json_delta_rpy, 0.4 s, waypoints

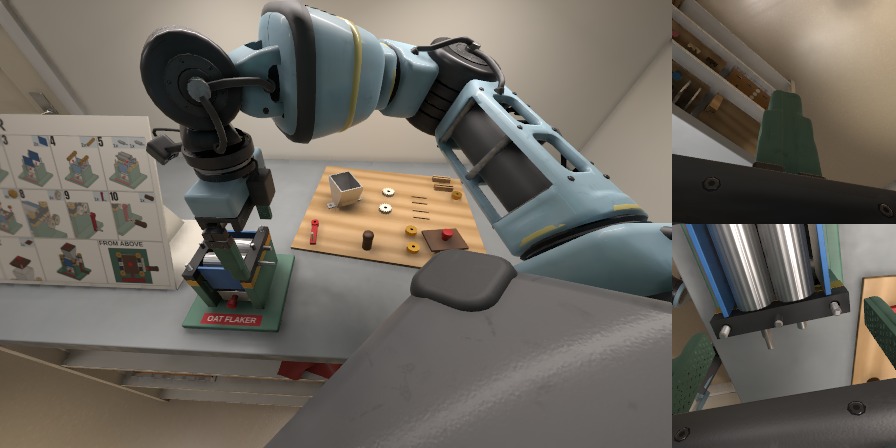R 446 -115 134, 0 0 -100, 71 -70 0, 110. L 374 362 247, 0 0 -100, 26 97 0, 0. Base. Head -42 44. Camera 191 -55 387, 54 -48 -69, -67 -75 0

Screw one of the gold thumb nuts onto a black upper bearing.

{"right": {"position": {"x": -25.9, "y": -77.3, "z": 17.4}, "rotation": {"roll": 0.0, "pitch": -0.1, "yaw": -4.3}, "grip": 0.64}, "left": {"position": {"x": -0.1, "y": -0.2, "z": 0.1}}, "base": {"forward": 0.1, "left": 0.3, "turn_left": 0.0}}
